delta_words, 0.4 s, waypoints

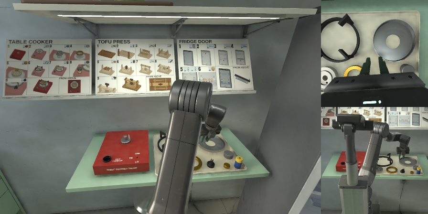R 253 524 711, -6 94 33, 99 0 17, 24. Base. Head -5 24. Camera 619, 0 41 91, 100 0 0

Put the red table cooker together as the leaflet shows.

R left 13 down 47 away 54 tipaway 0 B500500500
